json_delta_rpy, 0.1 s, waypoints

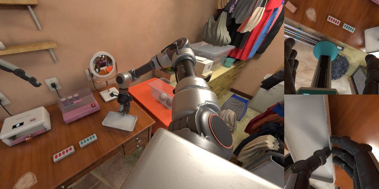R 480 -432 51, -9 26 -96, 30 -91 -28, 0, tips 0 -9 145, 23 6 146, 0 7 146, -23 7 146. L 547 -66 413, 0 0 -100, 0 -100 0, 126, tips 0 76 145, 23 -74 147, 0 -74 147, -23 -74 147. Base. Camera 98 -73 595, 43 -67 -61, -84 -54 0

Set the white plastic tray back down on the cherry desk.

{"right": {"position": {"x": -0.7, "y": -0.5, "z": -22.6}, "rotation": {"roll": -0.4, "pitch": -0.4, "yaw": -1.4}, "thumb": {"thumb_x": 0.0, "thumb_y": 23.2, "thumb_z": -14.0}, "index": {"index_x": 0.0, "index_y": -11.7, "index_z": -5.7}, "middle": {"middle_x": 0.0, "middle_y": -11.7, "middle_z": -5.6}, "ring": {"ring_x": 0.0, "ring_y": -10.2, "ring_z": -4.7}}, "left": {"position": {"x": -0.4, "y": -0.1, "z": 0.2}}, "base": {"forward": -0.2, "left": -0.2, "turn_left": 0.0}}
